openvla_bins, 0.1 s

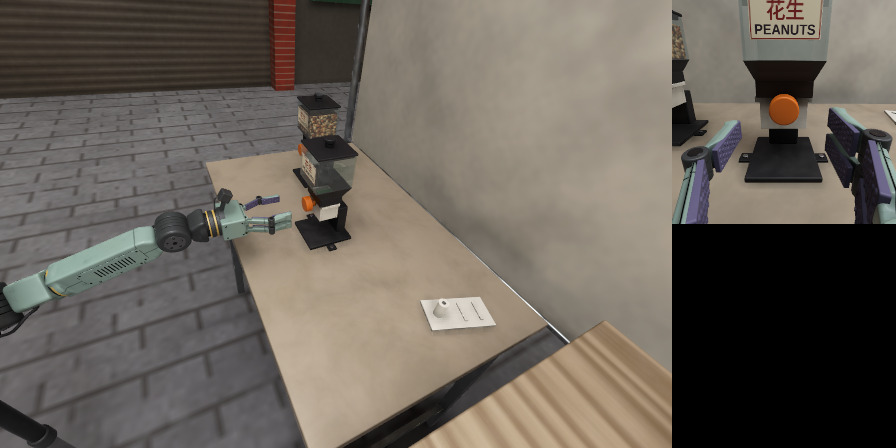R -142 -37 780, 89 -22 40, 44 62 -65, 80. Base. Camera 608, 10 -75 -65

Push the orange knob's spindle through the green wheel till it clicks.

124 129 127 128 128 128 170 128 128 128
